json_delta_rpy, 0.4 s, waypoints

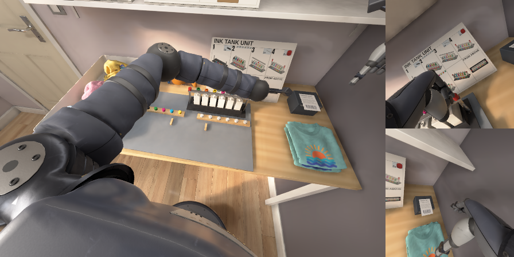R 700 -260 342, 0 0 -100, 89 -46 0, 96, tips 15 -12 123, 21 106 124, 4 106 125, -13 107 122, -28 104 102. L 701 26 141, 31 -1 -95, -91 -28 -30, 0, tips 21 -44 80, 17 -48 125, 6 -44 74, -10 -40 66, -22 -38 59. Base. Head 27 56. Camera 113 32 620, 50 25 -83, 46 -89 0

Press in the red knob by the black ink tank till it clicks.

{"right": {"position": {"x": 0.2, "y": -0.1, "z": 0.3}}, "left": {"position": {"x": -0.4, "y": -0.2, "z": -17.0}, "rotation": {"roll": 0.2, "pitch": -0.1, "yaw": 0.0}, "thumb": {"thumb_x": -0.1, "thumb_y": 0.1, "thumb_z": -0.1}, "index": {"index_x": -0.2, "index_y": -0.5, "index_z": 0.2}, "middle": {"middle_x": 0.1, "middle_y": -0.2, "middle_z": 0.7}, "ring": {"ring_x": 0.0, "ring_y": 0.0, "ring_z": 0.6}, "little": {"little_x": 0.1, "little_y": 0.0, "little_z": -0.1}}}
